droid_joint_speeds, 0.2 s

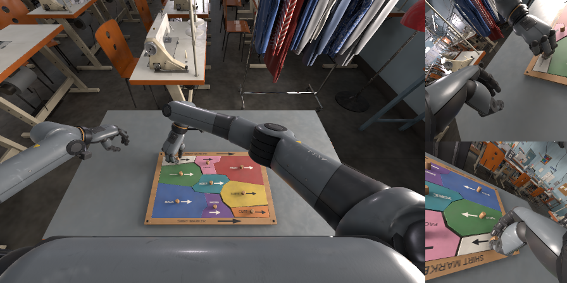R joints 64 -1 -67 49 99 -79 -93, 458 155 32, -3 2 -100, -82 57 4, 8, tips 17 33 123, 24 58 124, 6 58 124, -14 42 57. L joints -18 77 -5 120 72 -38 -6, 473 373 113, 4 -2 -100, -87 49 -5, 18, tips 17 -29 123, 25 -64 124, 6 -65 124, -13 -40 66. Torso joints 720. Base. Head 0 56. Camera 121 0 663, 56 0 -83, 0 -100 0

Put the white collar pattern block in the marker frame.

[0.00, 0.14, 0.02, 0.25, 0.00, -0.03, 0.14, 0.87, 0.000, -0.014, 0.001, 0.001, 0.016, 0.000, 0.000, 0.014, 0.001, 0.000, 0.000, 0.000, 0.00, 0.00, 0.00, 0.00, -0.01, 0.00, 0.01, 0.81, 0.000, 0.000, 0.000, 0.000, 0.000, 0.000, 0.000, 0.000, 0.000, 0.000, 0.000, 0.000, 0.000, 0.000, 0.000, 0.00, 0.00, 0.00]
